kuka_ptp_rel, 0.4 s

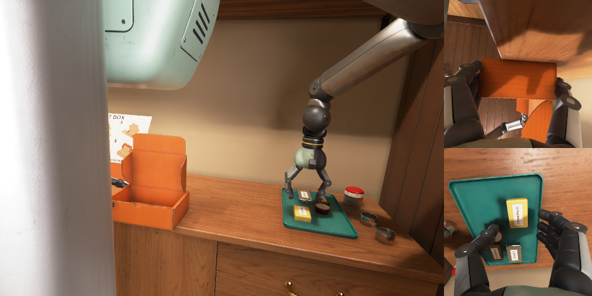R joints 91 64 -121 101 -60 -5 43, 459 -404 84, 1 1 -100, 14 99 1, 67, tips 0 -43 145, 23 42 147, 0 42 147, -23 41 147. L joints 69 57 -124 95 -9 33 -56, 395 166 38, -7 -82 -56, 100 -8 1, 122, tips 0 73 145, 23 -67 146, 0 -67 146, -23 -66 147. Torso joints 835. Base. Camera -232 -190 354, 98 7 -21, 9 -99 6

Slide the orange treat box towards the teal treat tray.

R: PTP_REL {A1 -5.23, A2 -4.01, A3 -2.64, A4 -5.62, A5 7.30, A6 -0.23, A7 -1.02}
R: GRIP(75.2)
R: SET_thumb({thumb_x 0.0, thumb_y -1.5, thumb_z 0.0})
R: SET_index({index_x 0.0, index_y 1.2, index_z 0.0})
R: SET_middle({middle_x 0.0, middle_y 1.5, middle_z 0.0})
R: SET_ring({ring_x 0.0, ring_y 1.5, ring_z 0.0})
L: PTP_REL {A1 -0.25, A2 -4.23, A3 1.74, A4 -1.15, A5 -0.63, A6 -1.45, A7 2.15}
L: GRIP(106.7)
L: SET_thumb({thumb_x 0.0, thumb_y 0.9, thumb_z 1.1})
L: SET_index({index_x 0.0, index_y -1.0, index_z 0.1})
L: SET_middle({middle_x 0.0, middle_y -1.4, middle_z 0.2})
L: SET_ring({ring_x 0.0, ring_y -1.7, ring_z -0.6})
SET_torso({t1 -0.9})
